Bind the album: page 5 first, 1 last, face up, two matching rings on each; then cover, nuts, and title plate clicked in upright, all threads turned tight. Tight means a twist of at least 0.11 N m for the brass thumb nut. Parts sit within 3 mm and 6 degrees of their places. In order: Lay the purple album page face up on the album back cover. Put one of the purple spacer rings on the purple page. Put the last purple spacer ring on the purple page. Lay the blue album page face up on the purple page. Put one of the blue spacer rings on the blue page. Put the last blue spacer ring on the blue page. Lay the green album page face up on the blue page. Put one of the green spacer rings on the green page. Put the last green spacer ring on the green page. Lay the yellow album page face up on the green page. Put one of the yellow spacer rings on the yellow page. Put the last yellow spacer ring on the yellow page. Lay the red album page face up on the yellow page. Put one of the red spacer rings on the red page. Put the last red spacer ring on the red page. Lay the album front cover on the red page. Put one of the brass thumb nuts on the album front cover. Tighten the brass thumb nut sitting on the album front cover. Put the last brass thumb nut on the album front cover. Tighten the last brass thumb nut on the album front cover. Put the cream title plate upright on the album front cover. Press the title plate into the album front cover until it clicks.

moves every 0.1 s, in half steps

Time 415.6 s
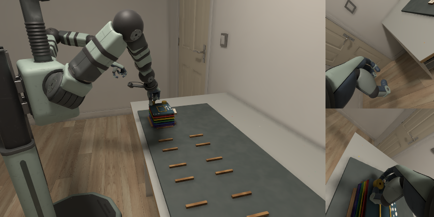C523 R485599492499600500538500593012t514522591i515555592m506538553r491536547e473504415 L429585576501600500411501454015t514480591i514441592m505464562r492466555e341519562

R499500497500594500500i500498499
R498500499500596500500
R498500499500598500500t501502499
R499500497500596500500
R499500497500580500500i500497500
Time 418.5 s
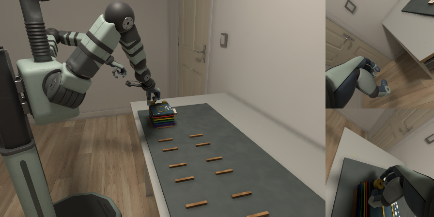C523 R485599492500600499538501592021t513516590i514563591m506536562r491534555e467499421 L429585576501600500411501454015t514480591i514441592m505464562r492466555e341519562

R499498497503380499500
R499498497503378499500
R499500497501378498500
R498498499498378499500
R496498498498384499500t500502500i500498500
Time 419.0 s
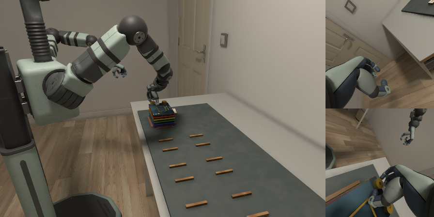C523 R485599492500600500437500578021t513516590i514563591m506536562r491534555e476509424 L429585576501600500411501454015t514480591i514441592m505464562r492466555e341519562

R496498498500406500500
R497500496500434500500t501500500i500500501
R498500495500468500500t501500500i500499500
R498498495500490500500t500503499i500497499m500500499r500500499
R499498497t500501500i500499500m499500500r500500501
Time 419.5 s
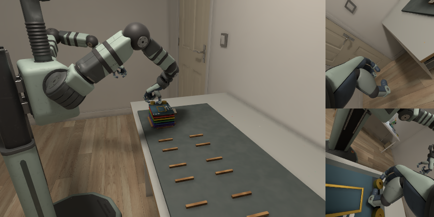C523 R485599492500600500407500537018t514518590i514560591m506536562r491534555e476513434 L429585577501600500411501454015t514480591i514441592m505464562r492466555e340519562

hold
R498500499t500501501i500498501m500500501r500500501
R496500500t500504500i500495500
R496502500i501495500
Rt500504500
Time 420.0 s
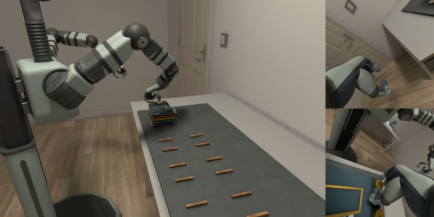C523 R485599492500600500407500537013t514521590i514556592m505536563r491534556e476513434 L429585576501600500411501454015t514480591i514441592m505464562r492466555e340519562

R499500497500508500500t500499500
R499498497500528500500t500501499i500497498m500500499r500500499
R499500497500556500500t500504498i500495497m500500497r500500497
R499500497500586500500t501506498i501494497
R499498497500608500500t501506498m500500497
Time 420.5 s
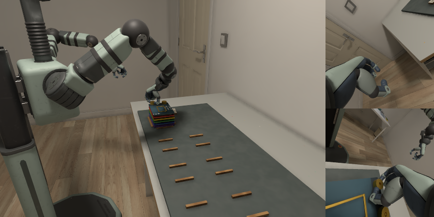C523 R485599493500600500427500569011t514522590i515554591m505536560r491534554e476510427 L429585577501600500411501454015t514480591i514441592m505464562r492466555e340519562

R499498497502616501500i501494499m500500497r500500498
R499498497502618501500r500500498
R499498497500620500500i501494498m500500497r500500498
R499500497500618500500
R497500496500612500500m500500497r500500498e461470543
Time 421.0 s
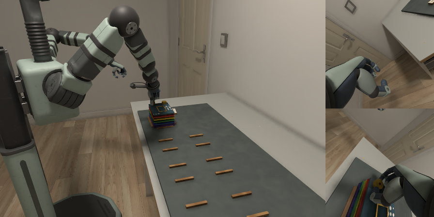C523 R485599492500600500524500597010t514523590i515554591m505536556r492534551e468500420 L429585576501600500411501454015t514480591i514441592m505464562r492466555e341519562

R497500496500606500500e467482557
R499500497500602500500
R498500499500600500500m500501498r500501498
R498500499500604500500
R500500500500612500500e440516606
